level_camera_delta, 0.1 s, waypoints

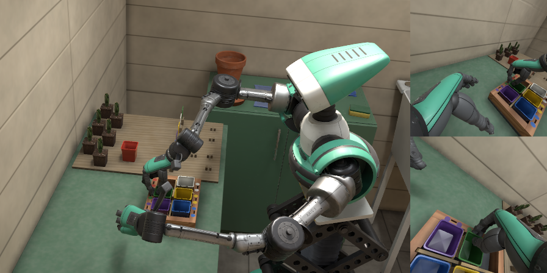R -83 1034 1335, 2 100 -1, -98 3 19, 1, tips 15 37 125, 24 52 126, 7 54 125, -10 43 56, -22 42 51. L -95 982 1133, 28 72 64, 91 0 -41, 96, tips 15 12 123, 21 -106 124, 4 -106 125, -13 -107 122, -28 -104 102. Base. Camera 1964, 4 52 85, 100 -7 0

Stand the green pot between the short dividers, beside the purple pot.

R500499500500500500514t500492500i500511500m500510500r500499502l501498502 L500500500500499500500 B500500500
